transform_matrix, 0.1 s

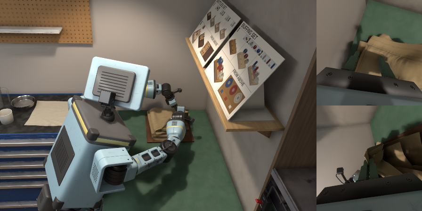R 722 206 134, 63 68 -37, -18 -34 -92, 4. L 747 331 79, 49 0 -87, -26 -96 -14, 56. Base. Camera -190 -1099 1241, 40 73 -56, 89 -45 4
right matrix: 0.756 -0.180 0.629 0.722 -0.649 -0.336 0.683 0.206 0.089 -0.924 -0.371 0.134; gripper: 0.004
left matrix: 0.835 -0.259 0.486 0.747 -0.295 -0.955 -0.001 0.331 0.465 -0.142 -0.874 0.079; gripper: 0.056
base: 0.000 0.000 0.000

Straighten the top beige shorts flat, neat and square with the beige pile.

right matrix: 0.756 -0.180 0.630 0.722 -0.649 -0.336 0.683 0.206 0.088 -0.925 -0.371 0.134; gripper: 0.000
left matrix: 0.835 -0.258 0.486 0.747 -0.295 -0.956 -0.001 0.333 0.464 -0.142 -0.874 0.072
